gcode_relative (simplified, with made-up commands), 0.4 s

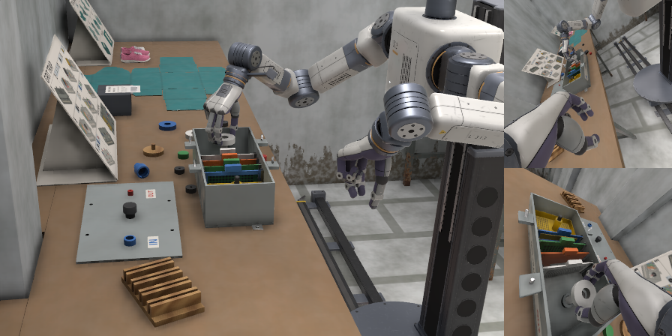R 552 -129 108, 0 0 -100, 72 69 0, 48, tips 15 15 124, 24 78 125, 7 79 125, -10 43 56, -22 42 51. L 380 481 219, 1 0 -100, -26 96 0, 35, tips 15 -22 125, 24 -71 125, 6 -72 126, -10 -40 66, -21 -39 59. Base. Camera 792 1525 752, -17 -90 -40, -98 18 3

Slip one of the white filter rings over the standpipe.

T1 G91 G1 X0.1 Y0.0 Z-7.5 A-0.4 B-0.3 C0.0 S33.8
T2 G91 G1 X0.0 Y0.0 Z0.0 A0.0 B0.0 C0.0 S34.8
